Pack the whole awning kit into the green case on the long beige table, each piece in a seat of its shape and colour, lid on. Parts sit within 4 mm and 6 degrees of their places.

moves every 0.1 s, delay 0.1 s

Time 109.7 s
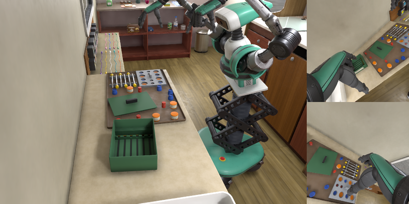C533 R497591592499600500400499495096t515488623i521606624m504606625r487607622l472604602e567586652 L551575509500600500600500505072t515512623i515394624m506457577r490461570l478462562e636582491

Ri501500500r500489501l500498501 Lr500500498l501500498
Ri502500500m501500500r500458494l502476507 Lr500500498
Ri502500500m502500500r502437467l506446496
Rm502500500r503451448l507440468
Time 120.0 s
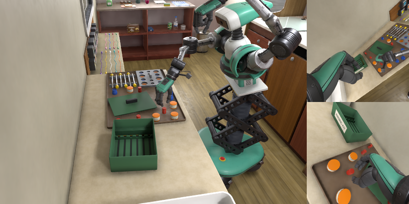C533 R515678526501600501422501437029t515525624i523569626m506569626r490540566l478539560e560630623 L552575509500600500600500505005t515468624i516440625m506456575r490460566l479461560e637581491

R500502495500496500500
hold
hold
hold
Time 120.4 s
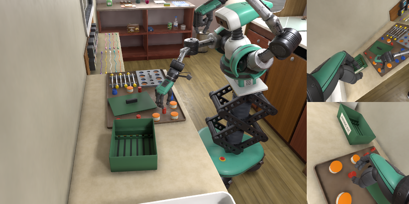C533 R515679524501600501426501433029t515525624i523569626m506569626r490540566l478539560e561632621 L552575509500600500600500505005t515468624i516440625m506456575r490460566l479461560e637581491

R499508501
R499515502t500503500i500495500m500497500
R499516501t500506500i500493500m500494500
R500512500i500493500
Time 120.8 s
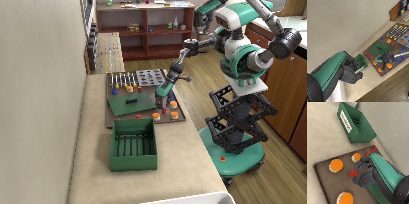C533 R515683524501600501426501433025t515526624i523567626m506567626r490540566l478539560e561633621 L552575509500600500600500505005t515468624i516440625m506456575r490460566l479461560e637581491

R501507500t500505500i500493500m500494500
R501504501t500502500i500493500m500494500
Rt500502499i500497499m500498499
Rt501509497i499497498m500498498r500501498l501500498
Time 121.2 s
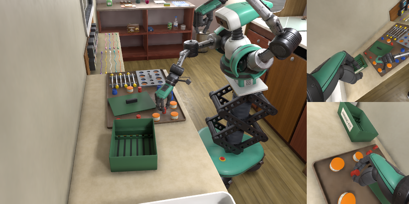C533 R515686524500600500426500433016t515529625i524560627m506561626r490540566l478539560e561635621 L552575509500600500600500505005t515468624i516440625m506456575r490460566l479461560e637581491

Rt501515495i499495497m500496497r500500497
Rt501515496i499494498m500495498r500500497l501500497
R500499500i499493498m500494498r500500497
R500489500r500500497l501500498
